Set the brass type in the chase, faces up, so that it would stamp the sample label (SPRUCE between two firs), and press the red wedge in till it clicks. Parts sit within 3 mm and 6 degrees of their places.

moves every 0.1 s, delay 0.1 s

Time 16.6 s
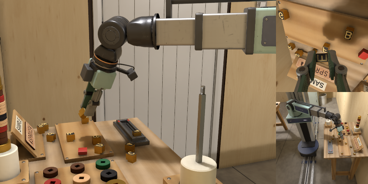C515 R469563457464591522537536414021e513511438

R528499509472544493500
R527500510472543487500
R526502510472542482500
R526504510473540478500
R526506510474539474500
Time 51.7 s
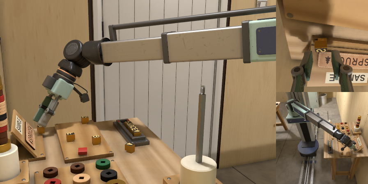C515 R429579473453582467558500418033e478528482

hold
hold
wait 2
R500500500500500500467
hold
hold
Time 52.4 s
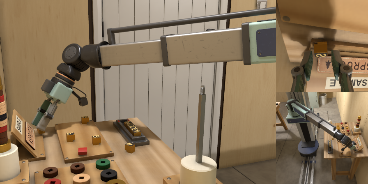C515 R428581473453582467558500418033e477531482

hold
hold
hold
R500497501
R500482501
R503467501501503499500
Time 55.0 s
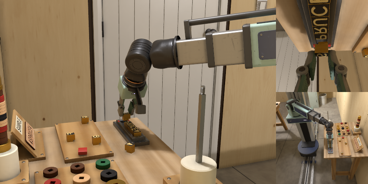C515 R492575486481582554406500466021e526524447

R500509499
R499505499
R498503499
R498503499
R499504499
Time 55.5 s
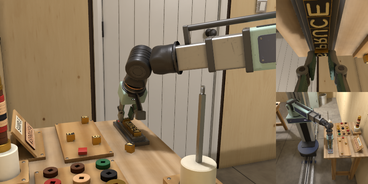C515 R492579485481582554406501466021e526528446

R500505498
R501504496
hold
R501501498
hold
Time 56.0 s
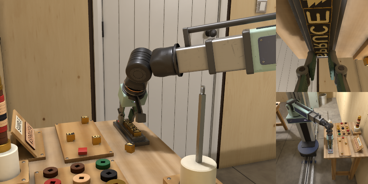C515 R492580485481581555406500467021e526529446

hold
R500501498499500500510
R500501498499500500507
hold
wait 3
R500493498498501501500
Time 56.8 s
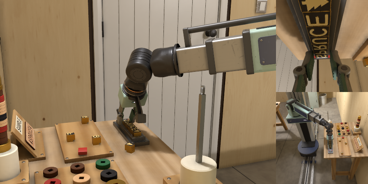C515 R492580484481582554406500467028e526529445

R501481495494504503500
R503474486487509510505
R505474474478515519500
R507481463471520526500
R507487456467524528500
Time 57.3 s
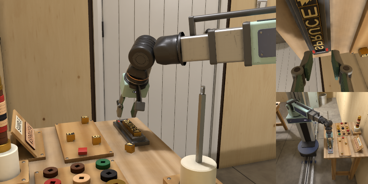C515 R493573480476587544404485477033e530521446

R506492454463526521500
R505497454460525509500
R503502456456522497500
R502506458455519489500
R501510462457514487500
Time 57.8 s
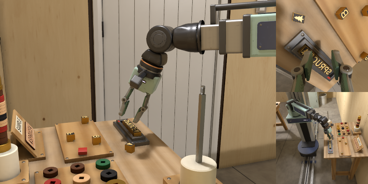C515 R496570460464593504412465531033e540515448

R501515468463511489500
R501514477473508493500
R501509488
hold
R500501499
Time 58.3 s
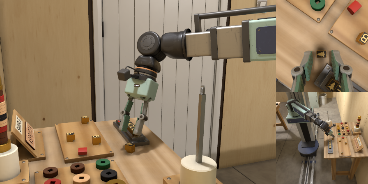C515 R497574447474589463417499555033e534521457

hold
hold
R499510498
R497519496
R497524495
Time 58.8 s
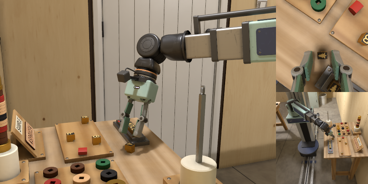C515 R497576446475589462417500555033e534522457

R497520496
R499513498
hold
hold
R500500500
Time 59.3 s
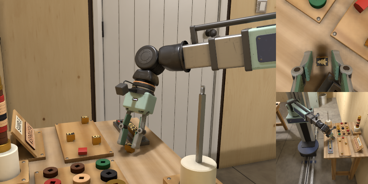C515 R496583445475589462417500555033e533528456

hold
R500500500500501500467
hold
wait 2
R500498500500499500500
R500487502502495502500
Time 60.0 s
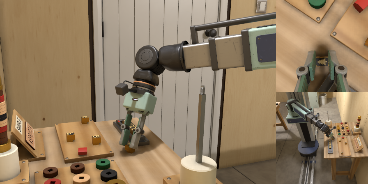C515 R496583445474589462417500556021e533528456

R499477504505490504500
R499475508512478508500
R499481511519466513500
R499487514525459515500
R499490516527457516500
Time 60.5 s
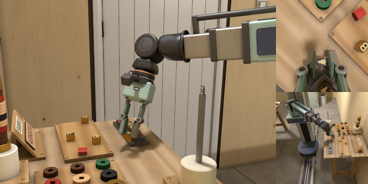C515 R495575447475591467407486533021e532521456

R499492517528457515500
R499493518529456514500
R499494518530456512500
R499494519530456510500
R499495519530456508500
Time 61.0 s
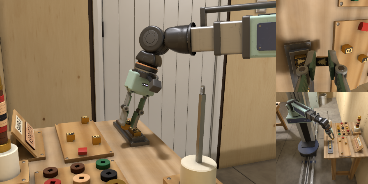C515 R495572455468594489416466458021e536516451

R498496520531456505500
R498497520531456502500
R498497520530455499500
R498497521529455496500
R498497521529455493500
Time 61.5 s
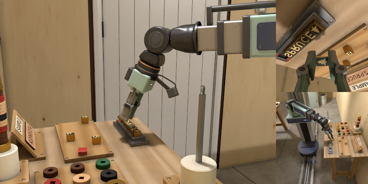C515 R494570464461592509468495405021e539516449

R498498521528455489500
R497499521527455486500
R497500521525455483500
R497500521523455481500
R497501521522455479500
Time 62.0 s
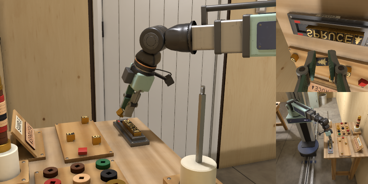C515 R493569474466591522539535415021e535515451

R497502521520455478500
R497503520519455477500
R497504520519455476500
R497506520519455476500
R497507519518456477500
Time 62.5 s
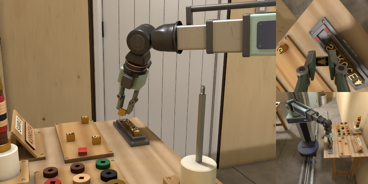C515 R492570483479592532592530475021e526516455

R498508516515462480500
R499508512512469484500
R499506507508481490500
R500503503
R500501500
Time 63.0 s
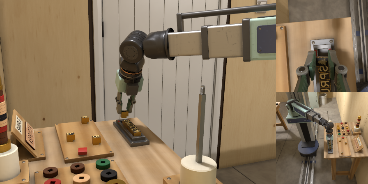C515 R491574490485589543595501532021e522520456

hold
hold
R501506500
R502511500
R502512500
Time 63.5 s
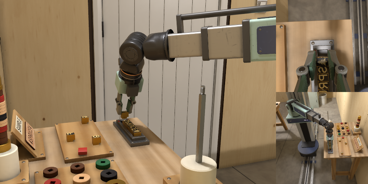C515 R491575490485589543594500534021e522521456

R500509499
R498505499
R497503499
R498503499
R499504498
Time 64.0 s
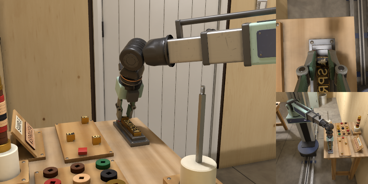C515 R491578490485589543594500533021e522524455

R500505497
R501504496
hold
hold
hold
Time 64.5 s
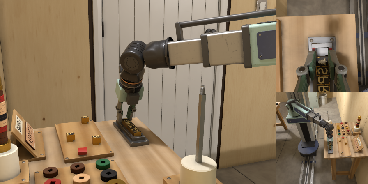C515 R491580489485589544594500534021e522526455

R500501499499500500510
R500501499499500500507
hold
hold
R499494497498501501500
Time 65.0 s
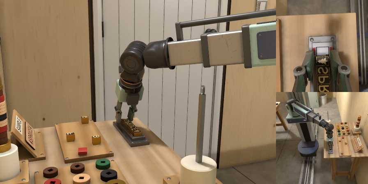C515 R491580488485589543594500534028e522526455

R496483491494502502500
R489477477488503508505
R481479459483503520500
R475486444477504524500
R471491437473505521500
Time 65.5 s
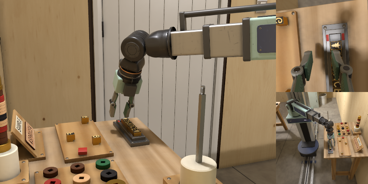C515 R486573478473592529594519529033e524519453

R469495438469506507500
R468498443465504490500
R469500448463500477500
R470503452462495470500
R474506457465493471500
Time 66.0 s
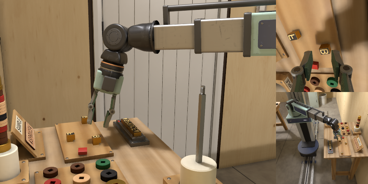C515 R473572452479596484597523510033e512515452

R478509463470492477500
R485509473479494486500
R492505485488497493500
R498502495
hold
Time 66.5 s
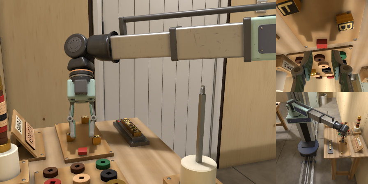C515 R466575439507587451599500515033e486522459

hold
hold
R500509498
R501518496
R501522494
R500519495
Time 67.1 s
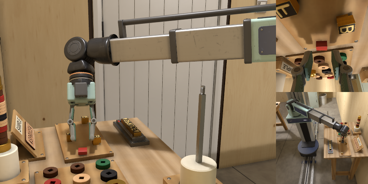C515 R466578439507586450599500514033e485525459

R500512497
hold
hold
hold
R500500500500500500467
hold
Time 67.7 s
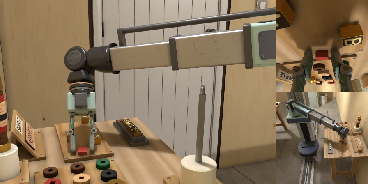C515 R466583437507587450599500514033e485530458

hold
hold
hold
hold
R500499500502500501500
R500494499509500503500
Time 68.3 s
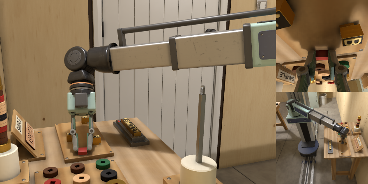C515 R466583437507587450599500515021e485530458

R500489497519501506500
R501488496532500512500
R501491495541498519500
R500494495545493524500
R500496495546489527500
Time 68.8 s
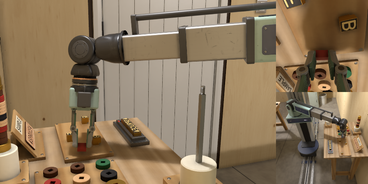C515 R466579436491599489598511518021e493521441

R500497496545482527500
R500498496543477525500
R500499497542471521500
R499501497541467517500
R500502499538464515500
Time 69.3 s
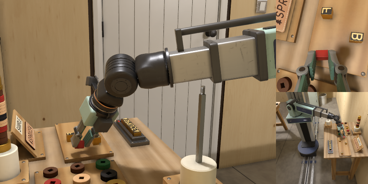C515 R466578435450576540578520559021e517528412

R500505499533464513500
R501511499522472509500
R501516499512483504500
R500513499505492501500
R500507500
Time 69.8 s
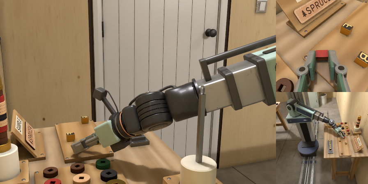C515 R466582434422551537544501590021e534544412

hold
hold
R500501500500501500510
R500501500500501500507
hold
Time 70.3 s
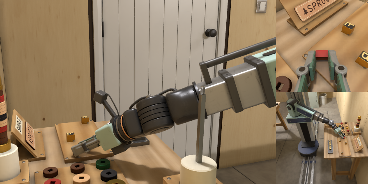C515 R466583434422550537542500591021e534546412

hold
R500497500
R499487500499504496500
R498478501498507491505
R497477501495507483500
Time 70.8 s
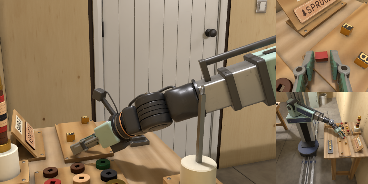C515 R466581434424552539545499589028e533544412

R497482501491505477500
R496487500487502474500
R496491500485497475500
R496494500484492479500
R498497501488492487500
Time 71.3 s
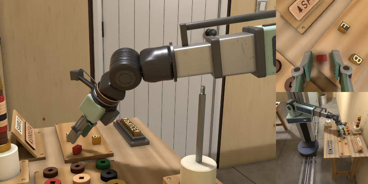C515 R464573435449580531548497588033e519526414

hold
R500500500498498498500
hold
hold
R498508501
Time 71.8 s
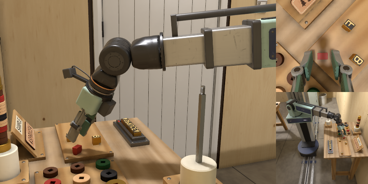C515 R464573435455587521542500591033e514521421

R497516502
R496520502500501500500
R497518502
R498511501
hold
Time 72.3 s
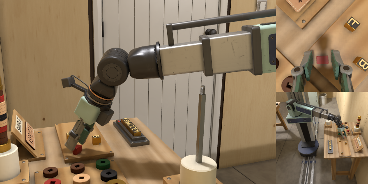C515 R463579436455587521543500590033e513526421

hold
R500500500
hold
R500500500500500500467
hold
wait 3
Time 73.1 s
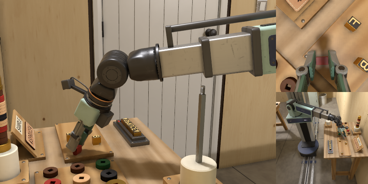C515 R463580436455587521543500590021e513527421

hold
R500498501
R503487508500504500500
R508476517500509500500
R517471534499515499500
R525473549499520499500
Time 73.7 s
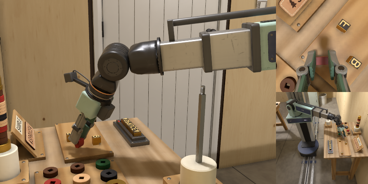C515 R464575440456587524549500587021e513524422

R530479560500524499500
R532485565500525499500
R533492566501526499500
R533497566501525500500
R533504565501525500500
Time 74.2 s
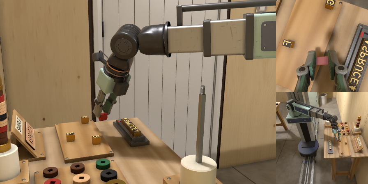C515 R478567467469588537577500564021e519516438

R531510563501525500500
R525517553502522500500
R519520539502517500500
R511515521501510500500
hold
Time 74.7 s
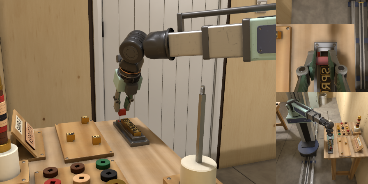C515 R489573491482587546593500536021e522520454

R501502502
hold
hold
R499504500502500497500
R498509500503500493500
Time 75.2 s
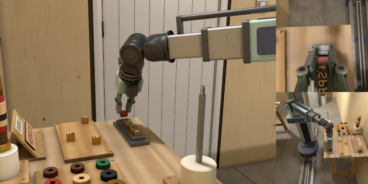C515 R490574492483587547594500534021e522522456

R498511499503500491500
R498509499503500492500
R498505499502500494500
R498503499
R498502499
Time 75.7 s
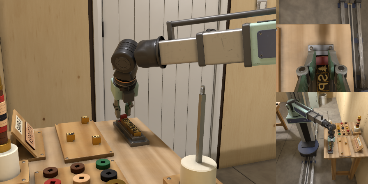C515 R489578492493586551593488533021e517525454

R498501499500500501500
R499502500499500504500
R500503501497500507500
R501504501496500509500
R502505501497500509500
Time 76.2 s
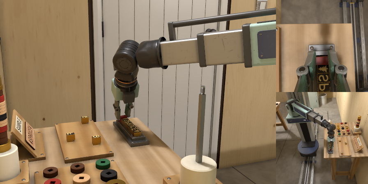C515 R489579492489587549594493534021e517526455

R501503500498500506500
R501502500499500503500
hold
hold
hold
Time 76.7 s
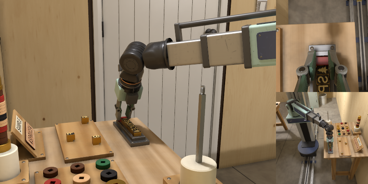C515 R490580492483587547594500534021e522526456

R500504499
R500508499
R500512499
R500515500
R500515499
hold
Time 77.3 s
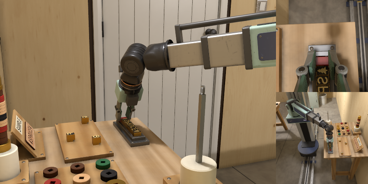C515 R490581492483586548594500534022e522528456

hold
R500506500
R500501500
R500499500
R500498499
hold
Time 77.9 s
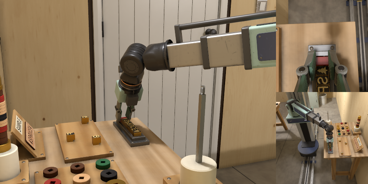C515 R490581492483587547594500534021e522527456

hold
hold
R500498499500500500510
R500498499500500500507
hold
hold
